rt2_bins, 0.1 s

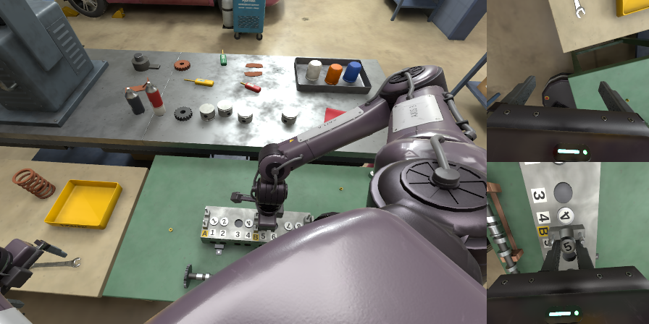R 284 -251 106, 0 0 -100, 76 -64 0, 26. L 479 305 182, 0 0 -100, 50 -87 0, 110. Base. Head -36 54. Camera 114 -44 790, 47 -35 -81, -59 -81 0

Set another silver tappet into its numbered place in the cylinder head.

0 128 128 124 128 128 128 255 128 128 128 128 128 128 0 128 128 128 128 128
